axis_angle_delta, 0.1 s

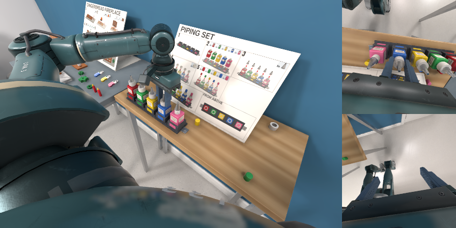R 287 -326 242, 0 0 -100, 0 -100 0, 110. L 376 343 90, 0 1 -100, 9 100 1, 28. Base. Camera 90 54 437, 52 47 -72, 67 -75 0

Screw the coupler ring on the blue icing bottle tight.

right position: 0.0 0.0 0.0
left position: 0.0 0.0 0.0; gripper: 4.2
base: 0.0 0.0 0.0
